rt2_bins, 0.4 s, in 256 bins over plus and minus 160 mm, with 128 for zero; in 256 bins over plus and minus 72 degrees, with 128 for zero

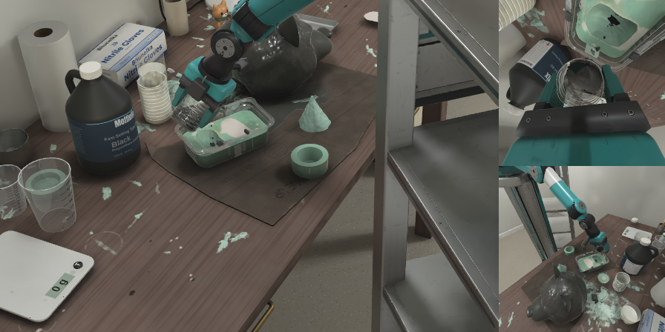R 630 443 134, 19 47 -86, -66 -59 -47, 61. Camera -781 603 1098, 77 -14 -62, -24 -97 -8

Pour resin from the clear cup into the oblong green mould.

0 128 128 128 130 129 128 96
